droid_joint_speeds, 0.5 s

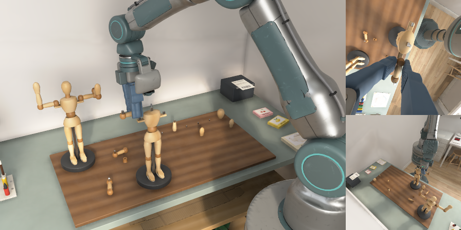R joints -37 32 91 5 66 -70, 460 346 284, -16 -3 -99, -95 -25 17, 18. Torso joints 269. Camera -488 466 844, 83 -20 -51, -23 -97 0

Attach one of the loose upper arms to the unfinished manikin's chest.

[0.00, 0.01, 0.02, -0.01, -0.03, 0.04, 0.84, 0.000]
